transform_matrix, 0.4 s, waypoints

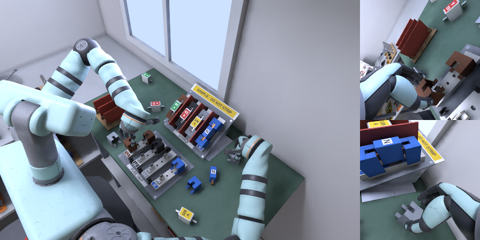R 629 -211 56, -8 13 -99, 84 54 0, 51, tips 13 8 104, 17 72 105, 3 71 105. L 347 95 85, -17 -14 -98, -3 -99 14, 33, tips 13 -16 104, 18 -61 105, 3 -61 106. Base. Camera 144 -422 803, 44 49 -76, 74 -67 0
right matrix: -0.538 0.839 -0.083 0.629 0.829 0.545 0.128 -0.211 0.153 0.000 -0.988 0.056; gripper: 0.051; thumb: 0.013 0.008 0.104; index: 0.017 0.072 0.105; middle: 0.003 0.071 0.105
left matrix: 0.985 -0.027 -0.170 0.347 -0.050 -0.990 -0.135 0.095 -0.164 0.142 -0.976 0.085; gripper: 0.033; thumb: 0.013 -0.016 0.104; index: 0.018 -0.061 0.105; middle: 0.003 -0.061 0.106
base: 0.000 0.000 0.000

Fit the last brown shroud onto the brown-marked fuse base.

right matrix: -0.538 0.839 -0.083 0.629 0.829 0.545 0.128 -0.211 0.153 0.000 -0.988 0.047; gripper: 0.052; thumb: 0.013 0.007 0.104; middle: 0.003 0.072 0.105
left matrix: 0.984 -0.026 -0.174 0.347 -0.042 -0.995 -0.088 0.091 -0.171 0.094 -0.981 0.080; gripper: 0.018; thumb: 0.014 -0.029 0.102; index: 0.018 -0.053 0.104; middle: 0.003 -0.056 0.104
